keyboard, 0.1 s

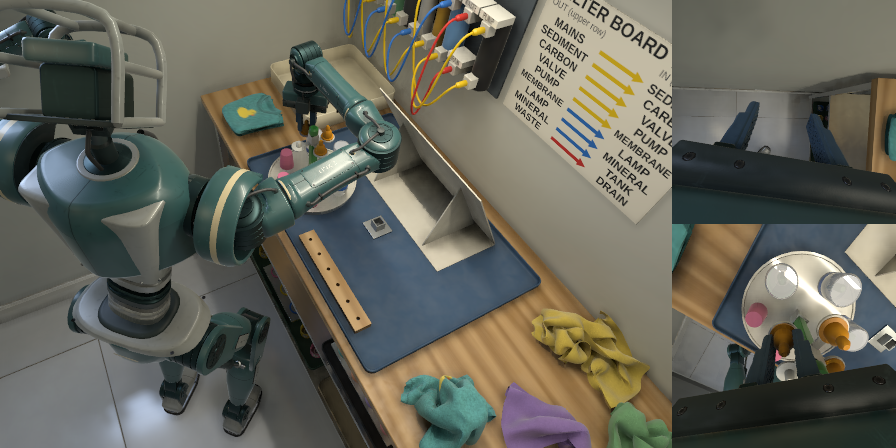R -29 845 952, 1 100 0, 98 -1 -20, 22. L -623 786 1038, -13 91 40, 95 0 31, 59. Base. Camera 1877, 5 80 60, 100 -6 0

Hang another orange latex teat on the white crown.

R> z3
